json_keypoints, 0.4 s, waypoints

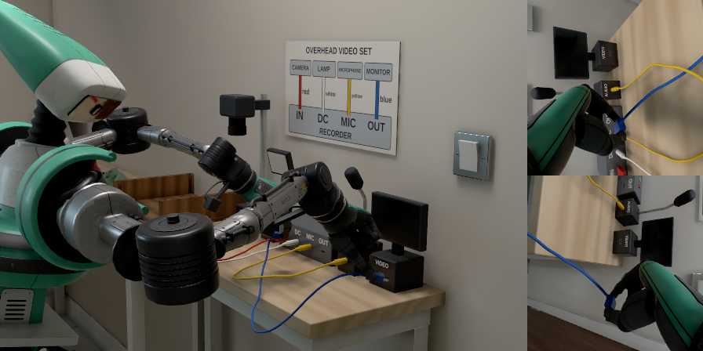R 513 -372 962, 40 -43 -81, 66 75 -7, 8, tips 14 30 124, 16 60 125, 7 45 63, -10 43 56, -22 42 51. L 539 -39 954, 41 42 -81, -64 76 7, 8, tips 15 -31 124, 15 -62 126, 6 -44 63, -10 -43 57, -22 -42 51. Base. Camera -298 -1301 1351, 53 83 -18, 84 -54 0
{"right": {"points": [464.6, -319.5, 1059.0, 503.8, -382.1, 963.4, 522.2, -361.3, 961.4], "thumb": [14.4, 30.0, 124.2], "index": [15.6, 60.4, 125.2], "middle": [6.7, 45.2, 62.7], "ring": [-10.2, 43.4, 55.9], "little": [-22.0, 41.9, 50.8]}, "left": {"points": [489.2, -89.4, 1051.1, 530.1, -28.3, 955.2, 547.9, -49.3, 953.4], "thumb": [14.7, -30.8, 124.3], "index": [15.2, -62.4, 125.8], "middle": [6.2, -44.4, 63.3], "ring": [-10.0, -43.0, 56.7], "little": [-21.5, -41.7, 51.4]}, "base": [0.0, 0.0, 0.000]}

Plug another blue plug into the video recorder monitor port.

{"right": {"points": [487.1, -283.6, 1050.0, 546.3, -321.7, 952.3, 554.9, -303.6, 952.5], "thumb": [16.4, 46.5, 119.2], "index": [18.3, 44.6, 119.4], "middle": [6.6, 45.2, 63.1], "ring": [-10.3, 43.2, 55.9], "little": [-21.2, 41.1, 52.4]}, "left": {"points": [507.0, -63.6, 1046.9, 566.6, -26.3, 949.2, 575.0, -44.4, 949.4], "thumb": [16.1, -45.9, 119.8], "index": [17.5, -47.6, 121.1], "middle": [6.9, -44.6, 64.4], "ring": [-10.1, -43.1, 56.7], "little": [-21.3, -41.7, 51.6]}, "base": [-0.4, 0.0, 0.000]}
